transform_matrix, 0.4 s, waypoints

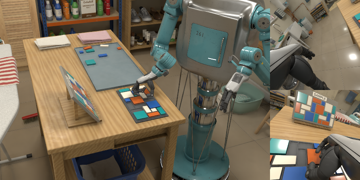R 434 -159 889, 29 17 -94, 50 -87 0, 19, tips 17 23 107, 17 70 108, 6 44 74. L 361 252 1006, -3 0 -100, -100 0 3, 96, tips 15 12 123, 21 -106 124, 4 -106 125. Base. Camera 1524 619 1782, -67 -51 -54, -62 78 3
right matrix: 0.816 0.501 0.288 0.434 0.472 -0.866 0.167 -0.159 0.333 0.000 -0.943 0.889; gripper: 0.019; thumb: 0.017 0.023 0.107; index: 0.017 0.070 0.108; middle: 0.006 0.044 0.074
left matrix: 0.001 -1.000 -0.027 0.361 -1.000 -0.001 -0.004 0.252 0.004 0.027 -1.000 1.006; gripper: 0.096; thumb: 0.015 0.012 0.123; index: 0.021 -0.106 0.124; middle: 0.004 -0.106 0.125
base: 0.000 0.000 0.000

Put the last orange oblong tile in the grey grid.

right matrix: 0.926 0.215 0.310 0.412 0.204 -0.977 0.068 -0.301 0.317 0.000 -0.948 0.894; index: 0.016 0.070 0.108
left matrix: 0.001 -1.000 -0.027 0.361 -1.000 -0.001 -0.003 0.252 0.003 0.027 -1.000 1.006
